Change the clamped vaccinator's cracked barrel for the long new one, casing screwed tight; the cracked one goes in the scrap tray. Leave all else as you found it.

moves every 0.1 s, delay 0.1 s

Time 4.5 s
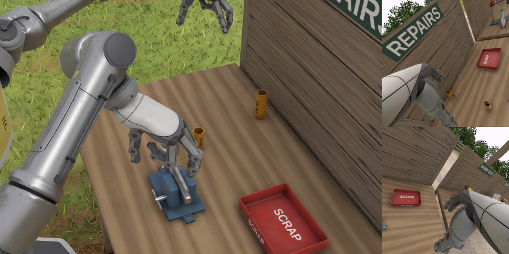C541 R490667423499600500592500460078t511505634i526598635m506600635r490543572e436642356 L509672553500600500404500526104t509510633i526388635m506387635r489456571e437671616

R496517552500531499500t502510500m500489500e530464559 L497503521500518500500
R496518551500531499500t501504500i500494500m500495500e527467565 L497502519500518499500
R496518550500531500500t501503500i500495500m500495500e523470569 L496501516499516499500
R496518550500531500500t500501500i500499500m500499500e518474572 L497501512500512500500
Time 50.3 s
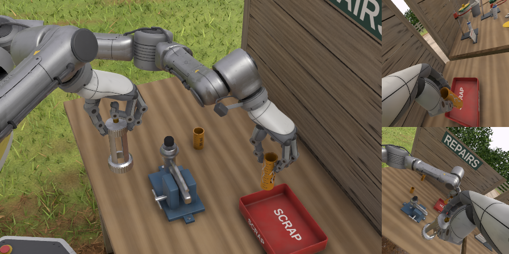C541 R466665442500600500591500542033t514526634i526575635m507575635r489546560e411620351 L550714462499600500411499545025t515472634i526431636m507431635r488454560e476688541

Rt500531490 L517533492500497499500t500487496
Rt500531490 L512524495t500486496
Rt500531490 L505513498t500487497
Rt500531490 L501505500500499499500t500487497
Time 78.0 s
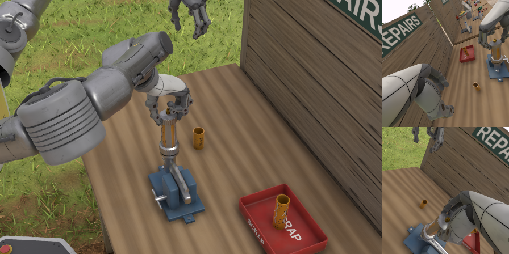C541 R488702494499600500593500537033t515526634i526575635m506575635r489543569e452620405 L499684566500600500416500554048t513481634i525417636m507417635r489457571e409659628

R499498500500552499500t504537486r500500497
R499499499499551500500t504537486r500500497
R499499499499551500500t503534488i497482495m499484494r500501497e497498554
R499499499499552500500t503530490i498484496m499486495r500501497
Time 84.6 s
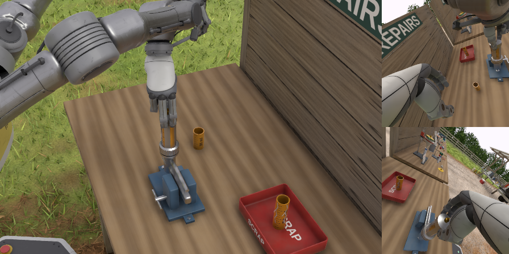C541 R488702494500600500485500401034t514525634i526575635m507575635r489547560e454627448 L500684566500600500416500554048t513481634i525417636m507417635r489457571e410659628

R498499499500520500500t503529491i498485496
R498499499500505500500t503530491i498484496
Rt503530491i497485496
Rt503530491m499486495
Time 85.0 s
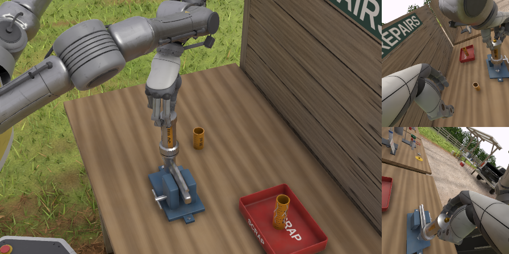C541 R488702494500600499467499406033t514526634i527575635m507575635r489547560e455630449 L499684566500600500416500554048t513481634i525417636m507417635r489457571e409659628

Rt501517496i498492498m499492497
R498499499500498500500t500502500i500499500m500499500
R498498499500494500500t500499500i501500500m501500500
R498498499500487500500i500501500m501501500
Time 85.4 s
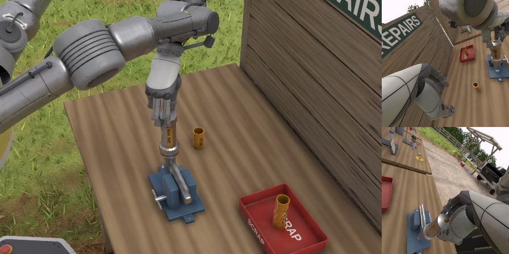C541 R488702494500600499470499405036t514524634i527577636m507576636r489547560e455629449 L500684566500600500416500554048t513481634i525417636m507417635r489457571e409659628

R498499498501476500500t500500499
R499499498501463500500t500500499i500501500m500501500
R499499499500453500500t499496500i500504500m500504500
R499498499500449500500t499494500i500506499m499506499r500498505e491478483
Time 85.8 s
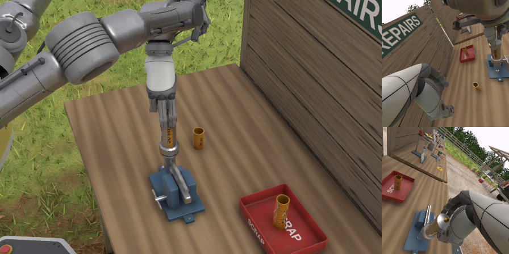C541 R488702494500600500521500402040t514522634i527579636m508578636r489547560e452622445 L499684566500600500416500554048t513481634i525417636m507417635r489457571e410659628

R499498499500449499500t499496501i499504500m499504500r500497507
R499498499500449499500t500499500i499501500r500497507
R499499499500449500500t500501500r500499505
R499499498500449500500r500500504
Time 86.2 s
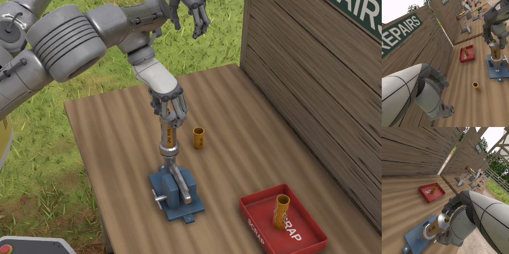C541 R488702494500600499584500445048t513519634i526582635m507582636r489544568e450615432 L499684566500600500416500554048t513481634i525417636m507417635r489457571e410659628

R499499498501450500500r500500503e503500452
R499499499501450500500
R499499499501449500500
R499500498501449501500
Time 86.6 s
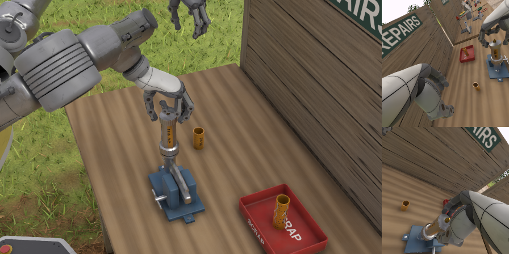C541 R488702495501600499598500519047t513519634i526582635m507582636r489544571e451618410 L499684566500600500416500554048t513481634i525417636m507417635r489457571e410659628

R500500498501450501500e511534449
R500500498501451501500
R500499498502459501500e515549465
R501499498502478501500
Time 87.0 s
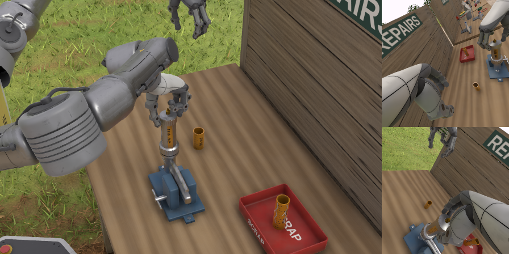C541 R488701494501600499563500578047t513519634i526582635m507582636r489544571e456633391 L500684566500600500416500554048t513481634i525417636m507417635r489457571e409659628

hold
R498499500501500501500
R498500500
Rt500503500i500497500m500497500
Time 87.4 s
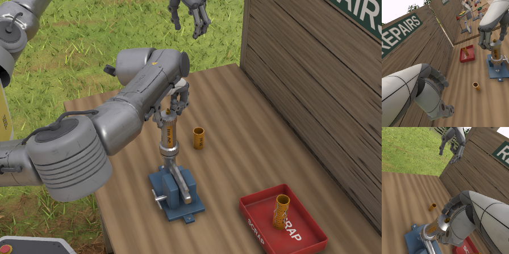C541 R488701494500600500558500581047t513519634i526582635m507582636r489544571e456636390 L499684566500600500416500554048t513481634i525417636m507417635r489457571e409659628

R500500498500502500500t501506500i500494500m500494500
R499500499500503500500t501509500
R498499500500503500500t501504500i500495500m500494500
R498499500500505500500i500498499m500498499
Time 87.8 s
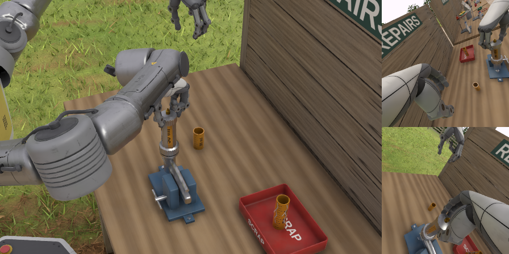C541 R488702494500600500561500579037t514524634i526577636m507577636r489544571e456635390 L500684566500600500416500554048t513481634i525417636m507417635r489457571e409659628

R499500499500511500500t501517496i499491498m500491497r500500498
R498500499500521500500t503532490i498485496m500485494r500500497
R498499499500536500500t504539485i498482495m499482493r500500497
R498499500500546500500t504537486m499482493r500500497
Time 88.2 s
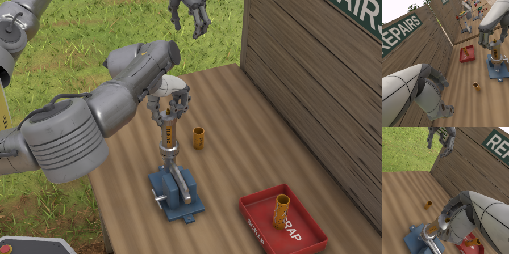C541 R488702494499600500583500556033t515526634i526576635m507576635r489544568e454626397 L500684566500600500416500554048t513481634i525417636m507417635r489457571e409659628

R499499500499550499500t504537486i497480495m499480493r500500497
R499499500499551499500t504537486r500500497
R499499500499552500500t503535487i497481495m500481493r500501497e495486557
R499499499499551500500t503532489i498483495m500484494r500501497
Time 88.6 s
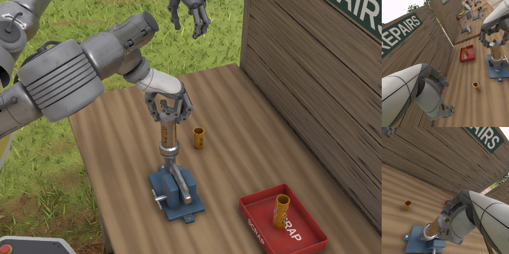C541 R488702494500600501600500494033t515526634i526575635m506575635r489544565e452618413 L499684566500600500416500554048t513481634i525417636m507417635r489457571e409659628

R498499499499551500500t502528491i498486496m500486495r500501497
R498499499499552500500t502525493i498488497m500488496r500501497
R498499499499551500500t501523493
R498499499499550500500t501522494i498489497m500489496r500501499e503517537
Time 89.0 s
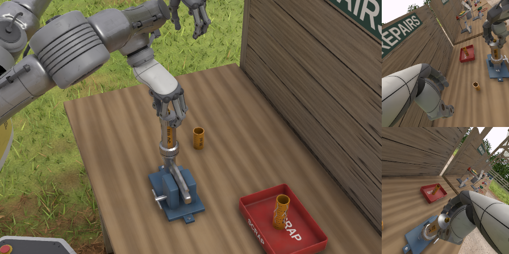C541 R488702494500600500560500420034t514526634i526575635m506576635r489545561e452619438 L500684566500600500416500554048t513481634i525417636m507417635r489457571e410659628

R498499499500550500500t501521494r500501499
R498499499500551500500t502525493i498487497m500487496e502517529
R498499499500551500500t502528491i498486496m500486495
R498499499500542500500t502531490i498485496m500485495e507520514
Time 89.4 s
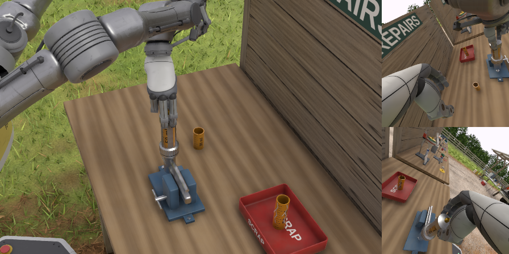C541 R488702494500600499488499401034t514526634i526575635m507575635r489546560e453626449 L500684566500600500416500554048t513481634i525417636m507417635r489457571e410659628

R498499499500523501500t502530490
Rt502530490m499485494
Rt502530490
Rt502530490
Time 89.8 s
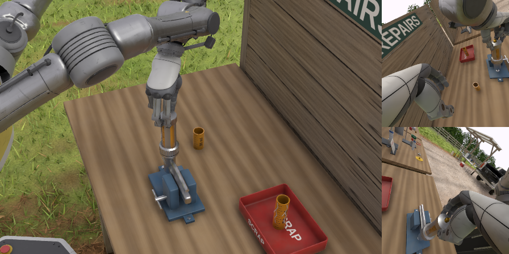C541 R488702494499600499468499405033t514526634i526575635m507575635r489546560e454629450 L500684566500600500416500554048t513481634i525417636m507417635r489457571e409659628

R498499499500500500500t502529491
Rt502529491
Rt502530491
Rt502530491
Rt501521495i498490498m500490497
R498499499501498500500t500506499i499497499m500497499
R497498499501495499500t500499500i500501500m500501500
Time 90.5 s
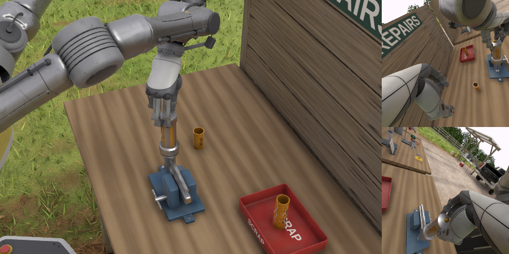C541 R488702494499600499467499406034t514525634i526575635m507575635r489546560e455629450 L500684566500600500416500554048t513481634i525417636m507417635r489457571e409659628

R497498499501488499500
R498499499500480500500m500501500
R499499499500466500500t500500499i500501500
R500499499500455500500t500497500i500503500m500503500
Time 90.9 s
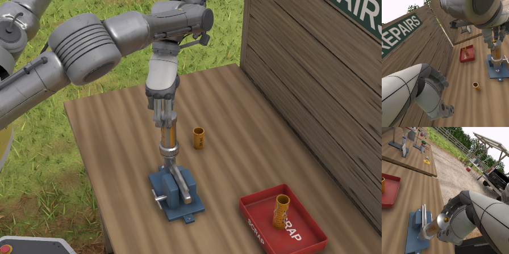C541 R488702494500600500489499401038t514523634i526578635m507577636r489546560e452624448 L499684566500600500416500554048t513481634i525417636m507417635r489457571e409659628

R499498498500450500500t499494500i500506500m500506500r500499504e491478483
R499498498500449500500t499496500i499504500r500497507
R499498499500449499500i499501500m500502500r500497507
R499499499501449499500r500499506
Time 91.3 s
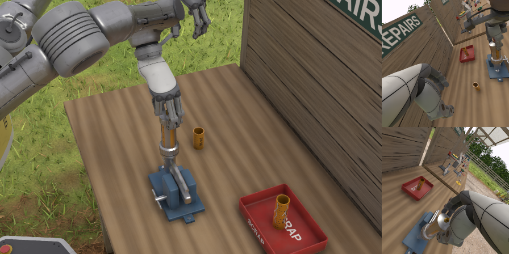C541 R488702494500600499560500420048t513519634i526583636m507583636r489544565e449615438 L499684566500600500416500554048t513481634i525417636m507417635r489457571e410659628

R499499499501449500500t500501500r500500504e500492459
R499499498500449500500r500500503
R498499499500450500500
R499499499501450501500
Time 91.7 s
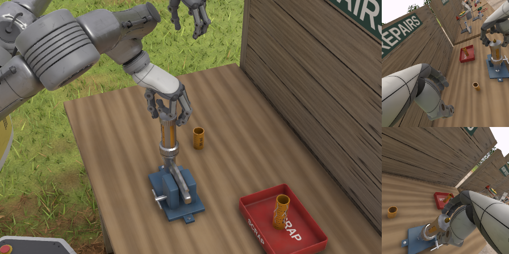C541 R488702494500600499599499484046t513519634i525582636m507582636r489543571e449614419 L499684566500600500416500554048t513481634i525417636m507417635r489457571e410659628

R500500498501449501500e510522444
R500500497501450501500
R499499498501451501500
R500499499502455501500
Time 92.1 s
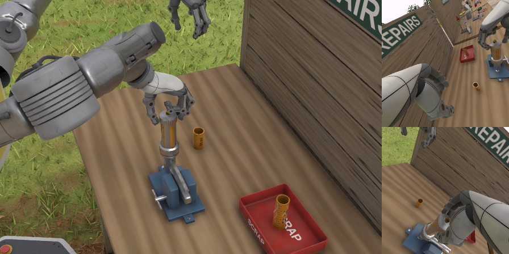C541 R488702494500600498582501557046t514520634i525582636m507582636r489543571e453626397 L499684566500600500416500554048t513481634i525417636m507417635r489457571e409659628

R501500498502472500500e513541475
R501500498
R499499500501499501500
hold
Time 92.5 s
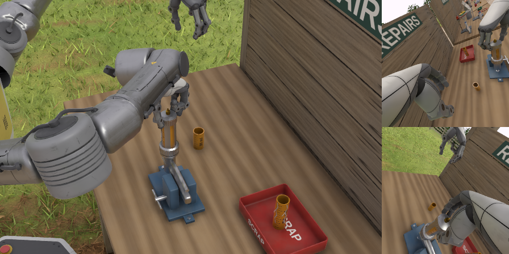C541 R488702494501600500558500581046t514520634i525582636m507582636r489543571e456635390 L500684566500600500416500554048t513481634i525417636m507417635r489457571e409659628

hold
hold
hold
R499500499
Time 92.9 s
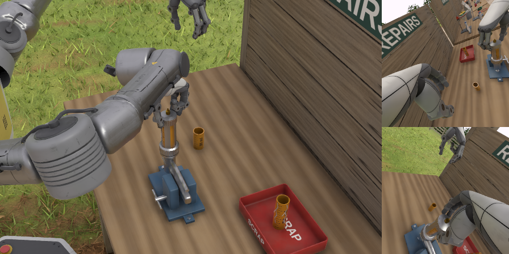C541 R488702494501600500559500581046t514520634i525582636m507582636r489543571e456635390 L500684566500600500416500554048t513481634i525417636m507417635r489457571e409659628

hold
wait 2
R499500499500501500500t500503500i500496500m500496500
R499500499500502500500t501506501i500495500m500494500
R498499499500503500500t501509501i500495500m500494500
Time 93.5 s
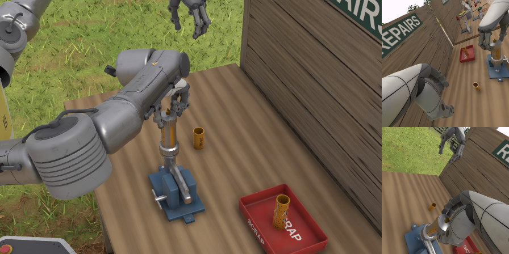C541 R488702494500600500560500580040t514522634i525579636m507579636r489543571e456635390 L500684566500600500416500554048t513481634i525417636m507417635r489457571e409659628

R498499499500504500500t500499500i500495500m500494500
R499500499501509500500i500495500m500499500
R499500499500517500500t502517496i499493498m500492497r500500499
R498499499500532500500t503532491i498487496m499486494r500500497
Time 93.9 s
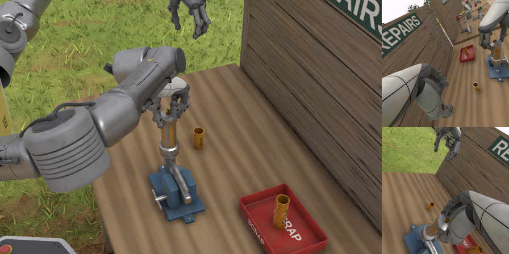C541 R488702494500600500571500571036t514523634i526575636m507576636r489543571e455631393 L500684566500600500416500554048t513481634i525417636m507417635r489457571e409659628

R498499499500544500500t505541485i498481494m499481492
R498498500499549499500t504539485r500500497e490466551
R499498500499551499500t504538485m500481492r500500497
R499498500499551499500t504537486r500500497
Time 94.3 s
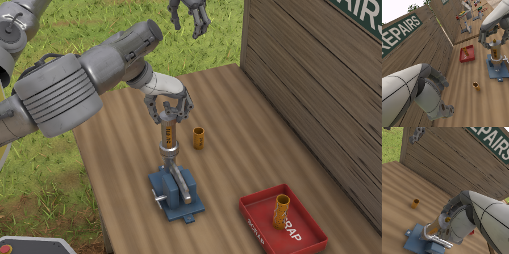C541 R488703494500600500600500508033t515526634i527575635m506575635r489543567e451617412 L499684566500600500416500554048t513481634i525417636m507417635r489457571e410659628

R499498499499551500500t503534488i497483495m500483494r500501497e495491556
R499498499499551500500t503531490i497484496m500484495r500501497
R499498499499551500500t502528492i497487497m499487496r500501497
R499499499499551500500t502524493i498489497m499488496r500501497
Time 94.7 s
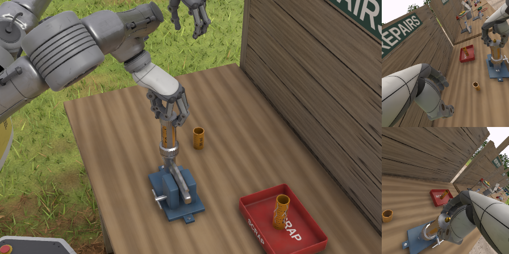C541 R488702494500600500578500438033t514526634i526575635m507576636r489544563e450616433 L499684566500600500416500554048t513481634i525417636m507417635r489457571e410659628

R499499499500551500500t501522494i498490497m499490496
R498499499500551500500t501520495r500501499
R498499499500551500500t501522494i498489497m500489496r500502499e507523527
R498499499499550500500t502526492i498487496m500487495
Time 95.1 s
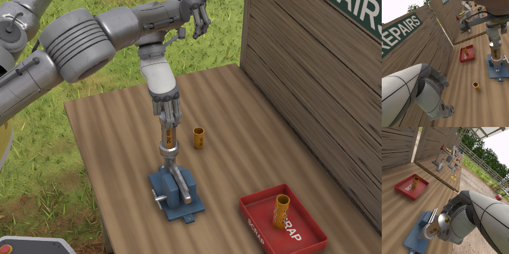C541 R488703494500600500522500402034t514525634i526575635m506575635r489546561e452622443 L500684566500600500416500554048t513481634i525417636m507417635r489457571e410659628

R498498499500546500500t502530490i498485496m500486494
R498498499500529500500t502532490i498484496m500485495
Rt502533489i498483496m500484494
Rt502533489
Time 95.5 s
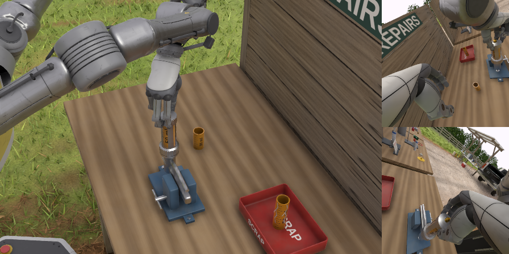C541 R488703494500600500468500405033t514526634i526575635m507575635r489547560e456630449 L500684566500600500416500554048t513481634i525417636m507417635r489457571e409659628

Rt502532489i497484495
Rt501524493i498488497m499489496
R498498499500498500500t500508498i499496499m500496499
R498498499500496500500t500499500i501500500m501500500
R498498499500490500500i500501500m500501500
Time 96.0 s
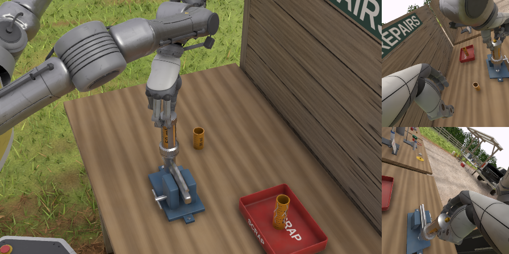C541 R488703494500600499470499405035t514525634i527576635m507576636r489547560e455630449 L500684566500600500416500554048t513481634i525417636m507417635r489457571e409659628

R498498499500482500500
R499498499501468500500t500500499i499501500m500501500
R499499498501456500500t500498500i500502500m500503500e491479490
R499499498500450500500t499494500i500506500m500506500r500498503
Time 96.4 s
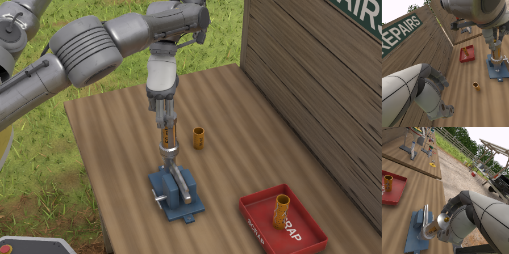C541 R488702494500600500497500400038t514524634i527578636m507578636r489547560e454626447 L499684566500600500416500554048t513481634i525417636m507417635r489457571e409659628

R499499499500449499500t499495500i499505499r500497507
R499498499500449499500t500498500i499502500m500502500r500497507
R499499499500450500500r500499506
R499499499500450500500r500500504e500492460
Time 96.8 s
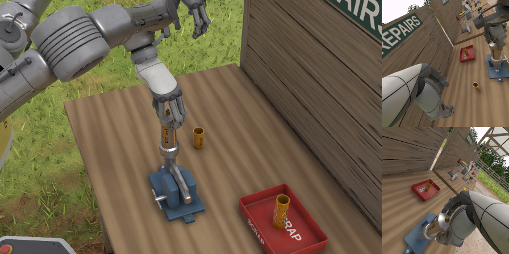C541 R488702494500600499573500432048t513519634i526583635m507583636r489544567e450616433 L499684566500600500416500554048t513481634i525417636m507417635r489457571e410659628

R499499498501449500500r500500503
R499499498501449500500
R499499498501449500500r500500501e507513447
R499499498501450500500
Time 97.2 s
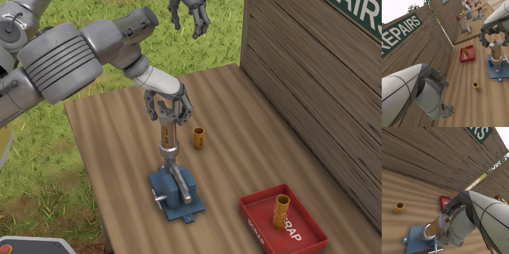C541 R488702494500600499600500502047t513519634i526582636m507583636r489544571e451617412 L499684566500600500416500554048t513481634i525417636m507417635r489457571e410659628

R499499499501450501500
R500500498501451501500
R501500498501454501500
R501500498502470501500
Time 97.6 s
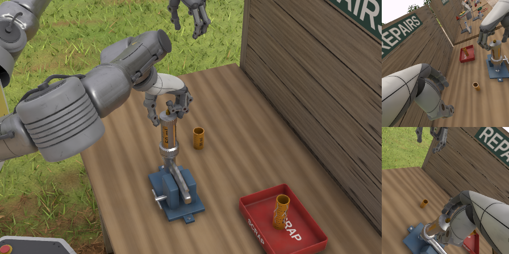C541 R488702494501600499572500569047t513519634i526582636m507583636r489544571e456632393 L499684566500600500416500554048t513481634i525417636m507417635r489457571e409659628

R501500499502489501500e507523489
hold
R498499500
hold
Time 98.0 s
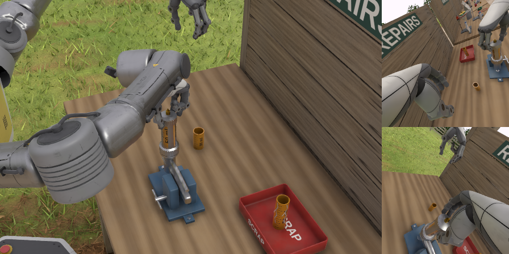C541 R488702494501600500558500581047t513519634i526582636m507583636r489544571e457637390 L499684566500600500416500554048t513481634i525417636m507417635r489457571e409659628

hold
R499500498500501500500t500503500i500496500m500496500
R499500499500502500500t501506500i500494500m500494500
R499499499500503500500t501509501i500494500m500494500
